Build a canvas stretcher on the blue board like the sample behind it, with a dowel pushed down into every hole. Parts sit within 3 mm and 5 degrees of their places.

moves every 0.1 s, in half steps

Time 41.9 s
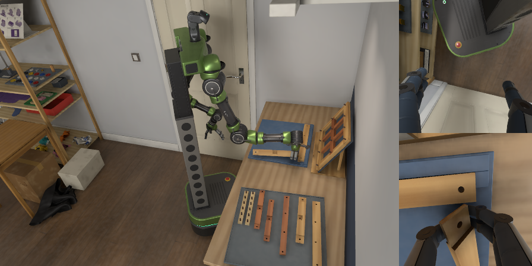C537 R611848615494600500464498407000t500497640i512505643m488505643e523787616 L479880730507600498403507524126t500575645i512426647m488426647e424774745

R478496491499500493500t500504499m500495499
R478494489499500493500i500495499
R478494489499500493500t500505498m500495498
R481496493t500506498i500495499m500495498
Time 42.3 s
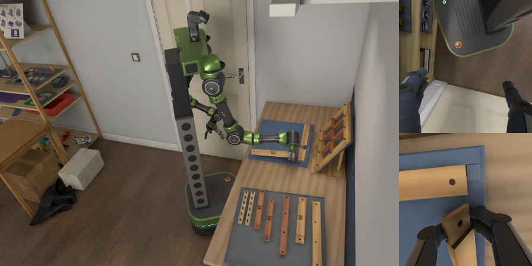C537 R607847613499600500463499407000t500497641i512504643m488505644e517789616 L479880730507600498403507524126t500575645i512426647m488426647e423774745

Ri500495498
Ri500494498m500494498
Rt500506498
Rt500506497
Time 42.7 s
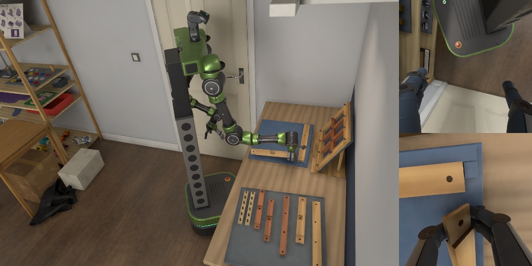C537 R606847613499600500463500407000t500497642i512504644m488505644e516789616 L479880730507600498403507524126t500575645i512426647m488426647e423774745

Rt500507497i500494498m500493498
R498498499501500498500t500503498i500497498m500497498
Rt500488503i500511502m500511502
Rt500471504i500527502m500527502
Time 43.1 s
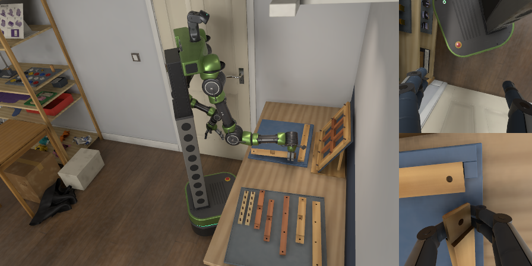C537 R606847613500600500463500407001t500491643i512509645m488510645e515789616 L479880730507600498403507524126t500575645i512426647m488426647e424774745

Rt500467503i500531502m500531502
hold
Rt500487500
Rt500496500
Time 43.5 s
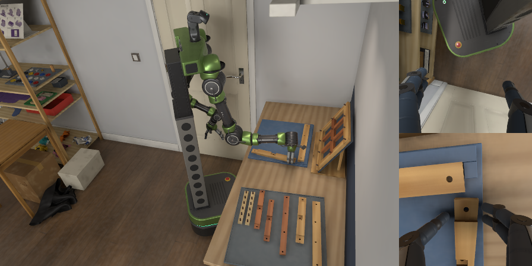C537 R606847613500600500463500407057t500462645i512536646m488536647e515789616 L479880730507600498403507524126t500575645i512426647m488426647e424774745

hold
R499500502
R501500503
R502500505
R502498505
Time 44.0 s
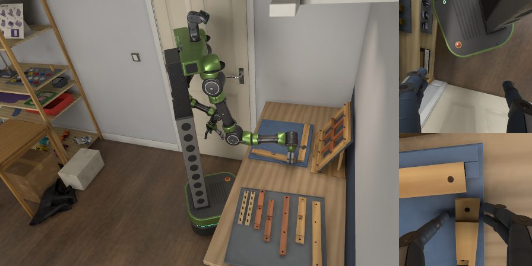C537 R606847614500600500463500407058t500462645i512537646m488537647e516789616 L479880730507600498403507524126t500575645i512426647m488426647e424774745

R501498507
R501498507
R503498508
hold
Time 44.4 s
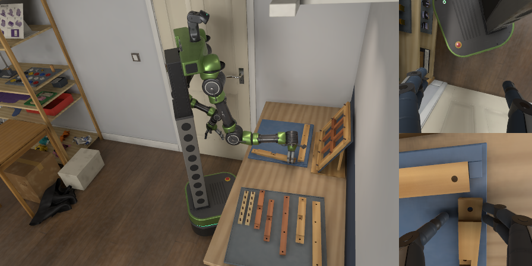C537 R607847615500600500464500407058t500462645i512537646m488537647e516789617 L479880730507600498403507524126t500575645i512426647m488426647e424774745

R502500505
R502500505
R501500507
R501498507
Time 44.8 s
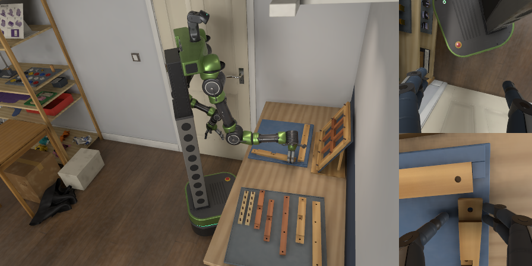C537 R608847616500600500463500407058t500462645i512537646m488537647e516789617 L479880730507600498403507524126t500575645i512426647m488426647e424774745

R501498507
R501498507
R502498505
R502500505
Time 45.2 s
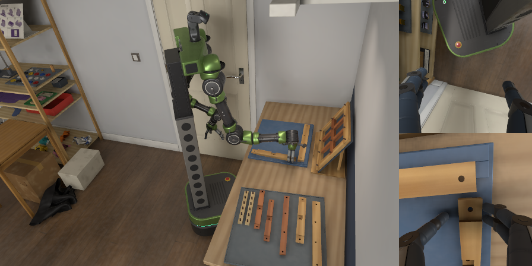C537 R608847617500600500463500407058t500462645i512537646m488537647e516789617 L479880730507600498403507524126t500575645i512426647m488426647e424774745

R502500505
hold
hold
hold
R476498499500506500500
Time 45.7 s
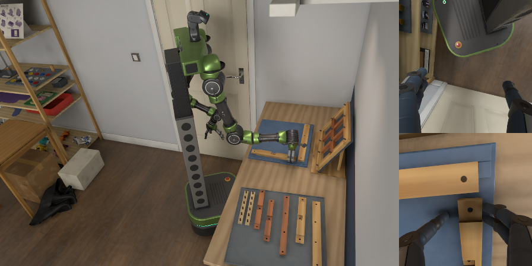C537 R608847618500600500463500407058t500462645i512537646m488537647e517789617 L479880730507600498403507524126t500575645i512426647m488426647e424774745

R453496501500510500500
R427496513
R415496527
R420498532
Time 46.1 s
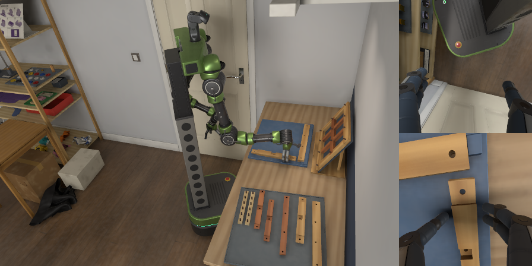C537 R598847619500600500459500409058t500462645i512537646m488537647e506791619 L479880730507600498403507524126t500575645i512426647m488426647e424774745

R438500527
R463500515
R483500507
R495500502
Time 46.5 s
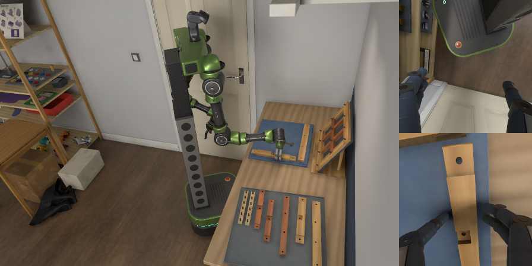C537 R590847623500600500459500409058t500462645i512537646m488537647e497792621 L479880730507600498403507524126t500575645i512426647m488426647e424774745

hold
hold
Rt500504500i500496500m500496500
Rt500505500i500495500m500495500
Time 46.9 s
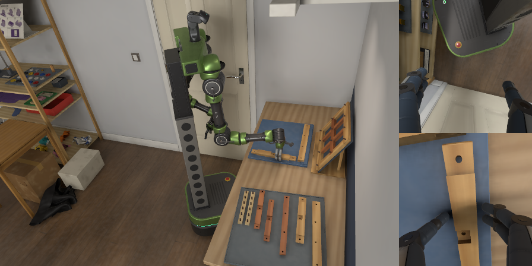C537 R590847623500600500459500409055t500464645i512535646m488536647e497792621 L479880730507600498403507524126t500575645i512426647m488426647e424774745

Rt500505500i500495500m500495500
Rt500505500i500495500m500495500
Rt500505500i500495500m500495500
Rt500505500i500495500m500495500
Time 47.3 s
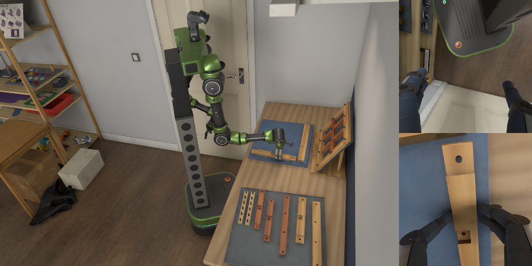C537 R590847623500600500459500409043t500470645i512529646m488530647e497792621 L479880730507600498403507524126t500575645i512426647m488426647e424774745

Rt500505500i500495500m500495500
Rt500505500i500495500m500495500
Rt500500501i500495500m500495500
Rt500503499i500498499m500497499
Rt500510497i500494498m500494498
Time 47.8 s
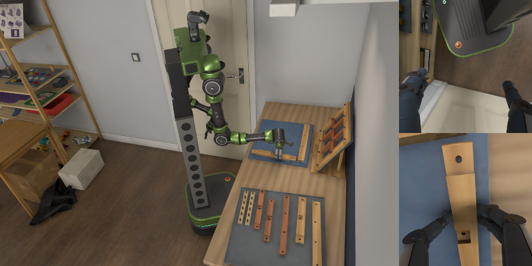C537 R590847623500600500459500409037t500472646i512526646m488526647e497792621 L479880730507600498403507524126t500575645i512426647m488426647e424774745

Rt500517494i500490497m500490497
Rt500517494i500489497m500488496
Rt500516495i500488497m500487497
Ri500487497
hold
Rm500487496
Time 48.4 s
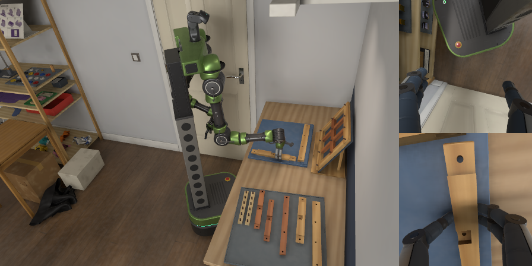C537 R590847623500600500459500409034t500474645i512526646m488526647e497792621 L479880730507600498403507524126t500575645i512426647m488426647e424774745

R504498500500496500500
R508498502500492500500
R508498502
hold
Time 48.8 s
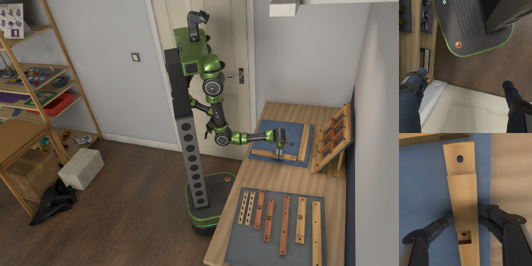C537 R591847623500600500462500407034t500474645i512526646m488526647e499792621 L479880730507600498403507524126t500575645i512426647m488426647e424774745

hold
hold
R500502500497500501500
R504504500495498502500
R510502498
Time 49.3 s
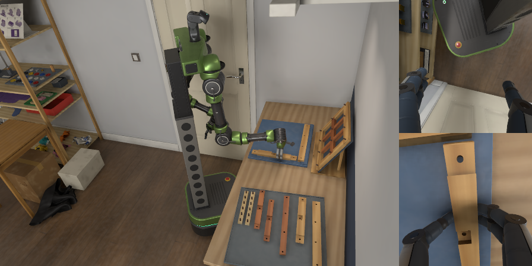C537 R591847623499600499463499407034t500474645i512526646m488526646e500792621 L479880730507600498403507524126t500575645i512426647m488426647e424774745

R519502494
R525502490499500502500
R534502485
R537502483
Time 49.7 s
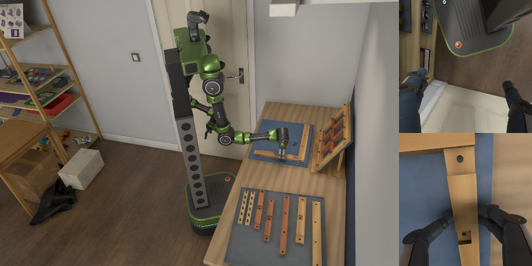C537 R595847622499600497463497407034t500474645i512526646m488526646e504791620 L479880730507600498403507524126t500575645i512426647m488426647e424774745

R539502484
R534502485
R528500489
hold
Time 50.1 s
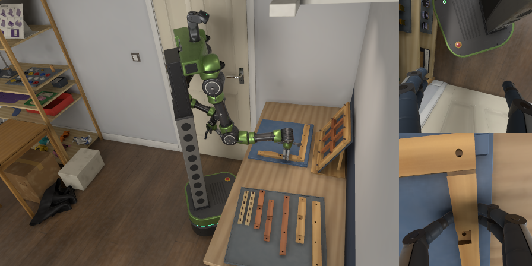C537 R601847620498600497463497407034t500474645i512526646m488526646e510791619 L479880730507600498403507524126t500575645i512426647m488426647e424774745

hold
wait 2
R500500500t500507498i500493498m500493498
R500496500t500501500i500499500m500499500
R500480500t500499500i500501500m500501500
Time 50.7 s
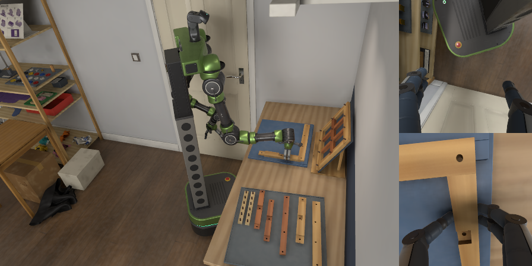C537 R602847619498600497463497407036t500473645i512527646m488527647e511790619 L479880730507600498403507524126t500575645i512426647m488426647e424774745

R500460496500502500500t500498500i500503500m500503500
R498438477500508500500t500497500i500504500m500504500
R495430451500520500500t500496500i500504500m500504500
R492446407501536498500
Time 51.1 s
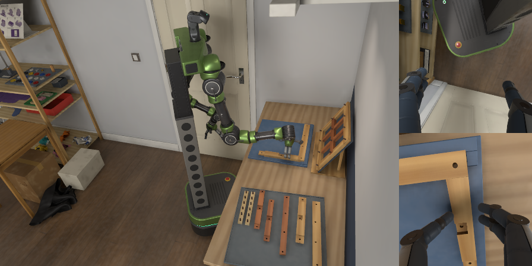C537 R602838616498600498459497409043t500470645i512530647m488530647e511790618 L479880730507600498403507524126t500575645i512426647m488426647e424774745

R490472370501550498500t500497501
R487492344501560498500
R487500336500564500500
R487502336500564500500
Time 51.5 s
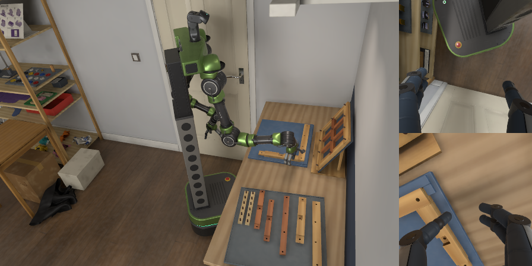C537 R601835591499600499432499427047t500467646i512531647m488531647e511790614 L479880730507600498403507524126t500575645i512426647m488426647e424774745

R487502336498564499500
R488500334498564499500
R488500334498564499500
R488500334498564499500
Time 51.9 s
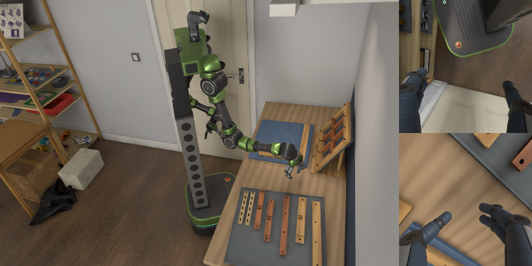C537 R599835563499600500409499458047t500467646i512532647m488532647e514789606 L479880730507600498403507524126t500575645i512426647m488426647e423774745

R487502336498564499500
R489502336498564499500
R489500336498564499500
R489500341496562498500
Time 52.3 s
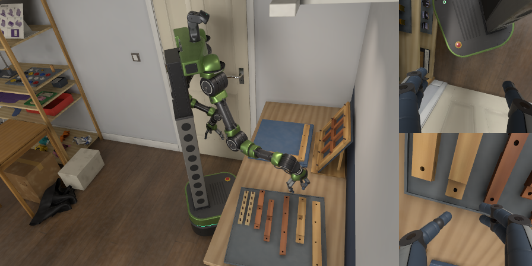C537 R597836534499600501400500495047t500467646i512532647m488532647e519785595 L479880730507600498403507524126t500575645i512426647m488426647e423774745

R490500348496560498500
R490498375496550500500
R493498405497538501500
R497498447
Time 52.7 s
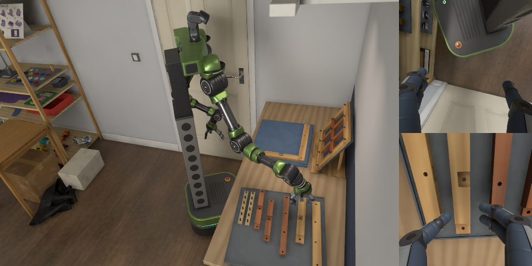C537 R595836511500600500404500527047t500467646i512532647m488532647e524778583 L479880730507600498403507524126t500575645i512426647m488426647e423774745

R498498477498510499500
hold
hold
hold
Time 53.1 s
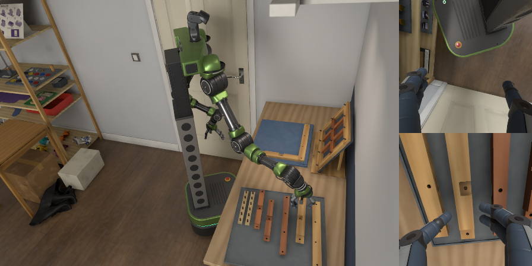C537 R595836507500600500405500531047t500467646i512532647m488532647e525777581 L479880730507600498403507524126t500575645i512426647m488426647e423774745

hold
hold
R501498503
R500498504
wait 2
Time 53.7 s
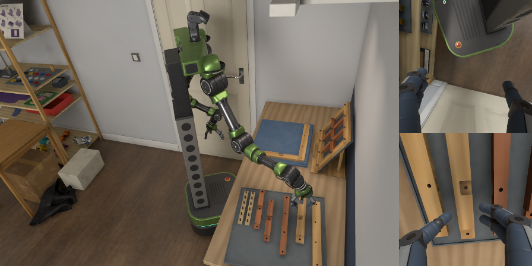C537 R595836508500600500405500531047t500467646i512532647m488532647e525777582 L479880730507600498403507524126t500575645i512426647m488426647e424774745

hold
R499516502
R502536501
R502550501500498500500
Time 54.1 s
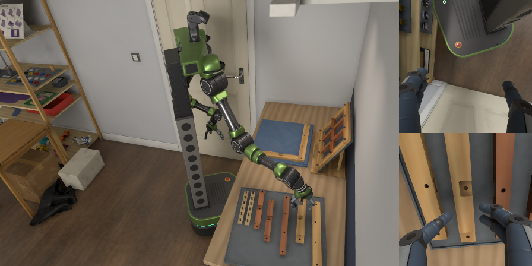C537 R595840508500600500405500531047t500467646i512532647m488532647e525777582 L479880730507600498403507524126t500575645i512426647m488426647e424774745

R502550501
R499544502
R497536501
R497520501
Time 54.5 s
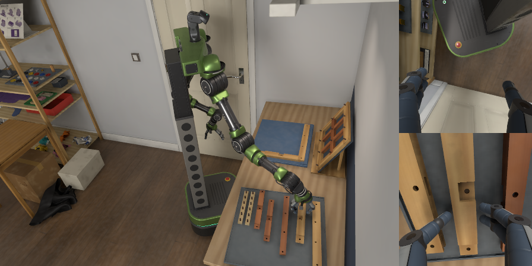C537 R595848508500600500405500530047t500467646i512532647m488532647e526776580 L479880730507600498403507524126t500575645i512426647m488426647e424774745

hold
R499500502
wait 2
Rt500505500i500495500m500495500
hold
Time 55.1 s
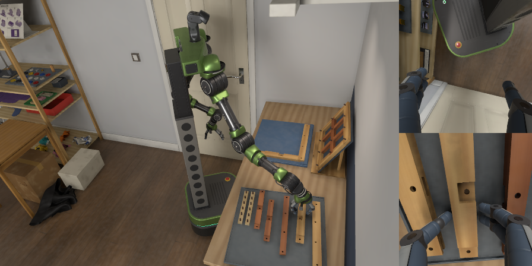C537 R595848508500600500405500530043t500469646i512529647m488529647e526776580 L479880730507600498403507524126t500575645i512426647m488426647e424774745

Rt500506500i500495500m500495500
Rt500506500i500495500m500495500
Rt500501500i500495500m500495500
Rt500506498i500496499m500496499
Rt500512496i500492498m500492498
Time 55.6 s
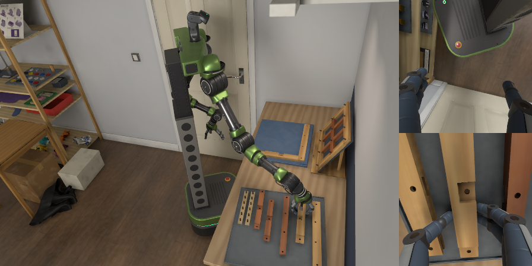C537 R595848508500600500405500530037t500472646i512526647m488526647e526776580 L479880730507600498403507524126t500575645i512426647m488426647e424774745

Rt500518493i500488496m500488496
R499486502t500517494
R499466502i500487496m500486496
R497442510t500515496i500486496
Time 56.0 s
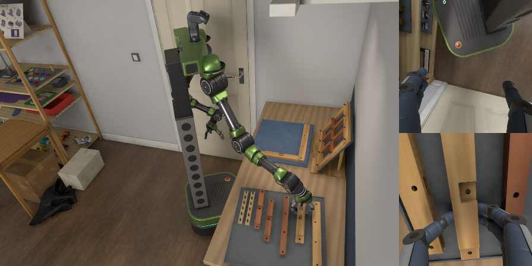C537 R595847508500600500405500530034t500475645i512526647m488526647e526776581 L479880730507600498403507524126t500575645i512426647m488426647e424774745

R496422527500496500500
R492428563500488500500
R486450607500480500500
R480476641500472500500
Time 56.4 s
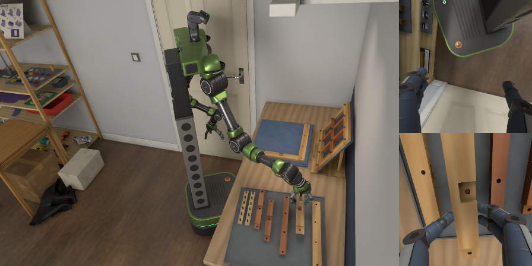C537 R594835517500600500403501524034t500474645i512526647m488526647e521781588 L479880730507600498403507524126t500575645i512426647m488426647e423774745

R477492660502470501500
R480496664502468501500
R482498665502468501500
R484500664500466500500
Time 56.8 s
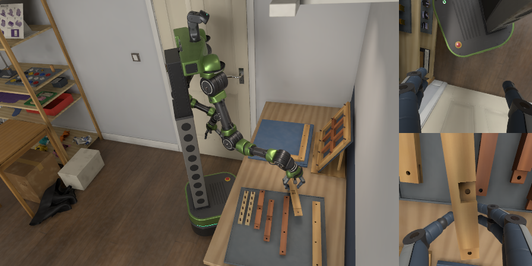C537 R591834545500600500400500506034t500474645i512526647m488526647e511789605 L479880730507600498403507524126t500575645i512426647m488426647e424774745

R484500664500466500500
R487500663502468501500
R489500664502468501500
R493500664502468501500
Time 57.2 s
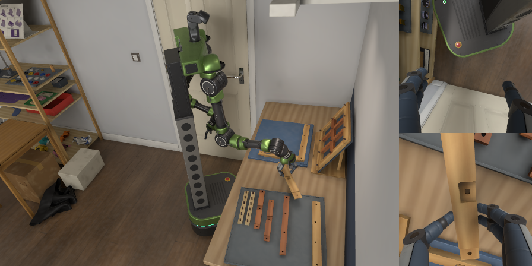C537 R589834573500600499401500486034t500474645i512526647m488526647e500792618 L479880730507600498403507524126t500575645i512426647m488426647e424774745

R495500665500466500500
R498500664500466500500
R500500663503466499500
R503500662503466499500
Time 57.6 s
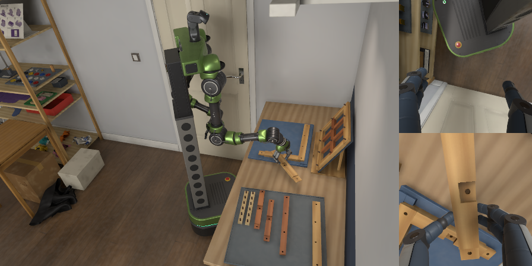C537 R588834602500600499406499467034t500474645i512526647m488526647e490792623 L479880730507600498403507524126t500575645i512426647m488426647e424774745

R505500663503466499500
R509500663502466501500
R511502664502466501500
R515502664502466501500
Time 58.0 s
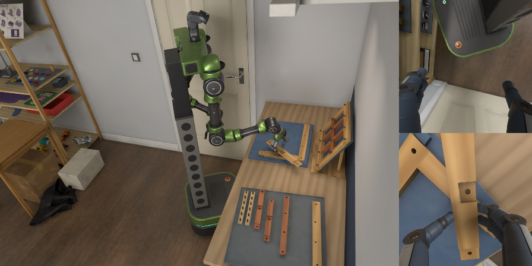C537 R589834630500600499414499448034t500474645i512526647m488526647e489792622 L479880730507600498403507524126t500575645i512426647m488426647e424774745

R518502663503464499500
R522500664503464499500
R523500663503464499500
R526500664503466499500
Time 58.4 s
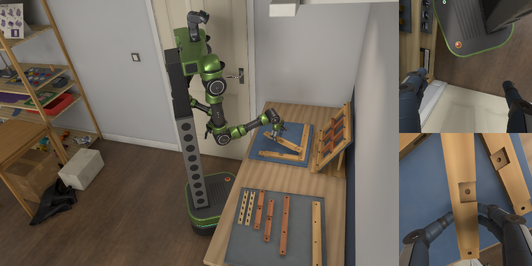C537 R593834658500600499427499431034t500474645i512526647m488526647e498792623 L479880730507600498403507524126t500575645i512426647m488426647e424774745

R529500663503466499500
R532500663502464501500
R534500662502464501500
R538498659503464499500
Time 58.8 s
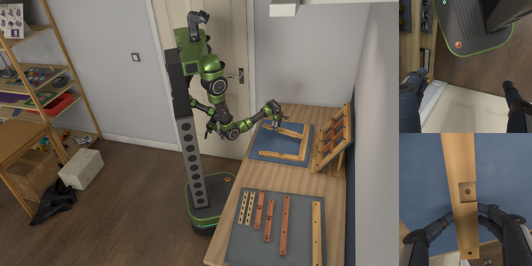C537 R598835686499600499444499417034t500474645i512526647m488526647e512790631 L479880730507600498403507524126t500575645i512426647m488426647e424774745

R538498654503466499500
R534498635501470498500
R527498609501476498500
R518496571503484499500
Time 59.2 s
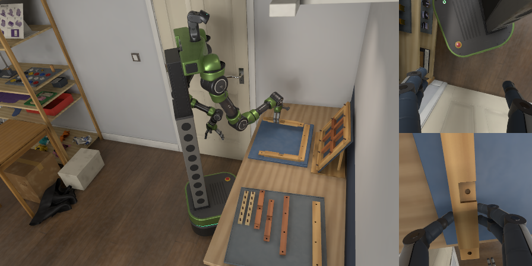C537 R603835710500600499460499408034t500474645i512526647m488526647e526783644 L479880730507600498403507524126t500575645i512426647m488426647e424774745

R509496536
hold
hold
hold
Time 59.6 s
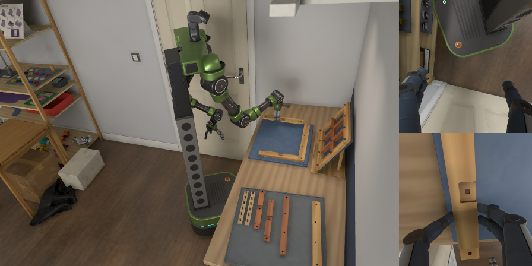C537 R605835715500600500463500407034t500474645i512526647m488526647e529782647 L479880730507600498403507524126t500575645i512426647m488426647e423774745

hold
hold
R500498496
R498498495
hold
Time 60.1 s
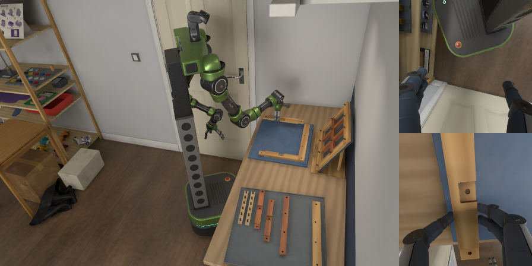C537 R605835715500600500463500407034t500474645i512526647m488526647e529782647 L479880730507600498403507524126t500575645i512426647m488426647e423774745

hold
hold
R497516501496500498500
R494534504
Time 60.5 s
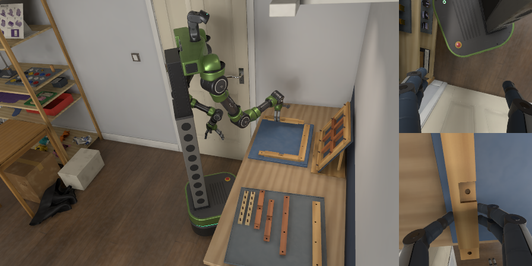C537 R605836715500600499463499407034t500474645i512526647m488526647e528782647 L479880730507600498403507524126t500575645i512426647m488426647e424774745

R493548505495500496500
R494550504
R495546502497500496500
R498536499
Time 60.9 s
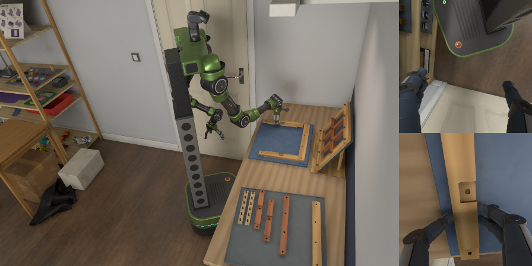C537 R604845716502600497463498407034t500474645i512526647m488526647e528782648 L479880730507600498403507524126t500575645i512426647m488426647e424774745

R507522495
R520508492
R529502485
R537502483
